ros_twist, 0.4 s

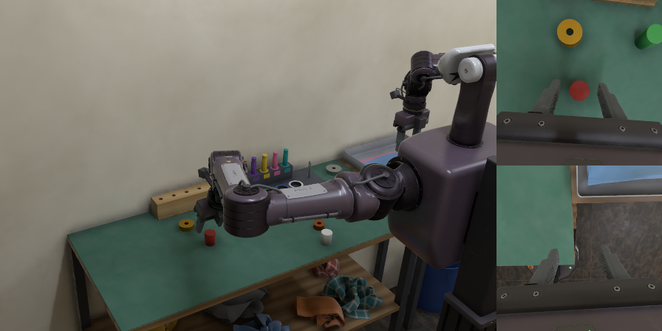R 469 -248 192, 0 0 -100, 12 -99 0, 60. L 501 428 65, 43 2 -90, 6 -100 1, 55. Base. Camera -765 1017 1038, 76 -43 -49, -47 -88 4

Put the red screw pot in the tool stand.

right_twist: {linear: {x: 0.000, y: 0.000, z: 0.000}, angular: {x: 0.00, y: 0.00, z: 0.00}}
right_gripper: {position: 0.060}
left_twist: {linear: {x: 0.000, y: 0.001, z: -0.011}, angular: {x: 0.00, y: 0.00, z: 0.00}}
left_gripper: {position: 0.055}
cmd_vel: {linear: {x: 0.000, y: 0.000}, angular: {z: 0.000}}
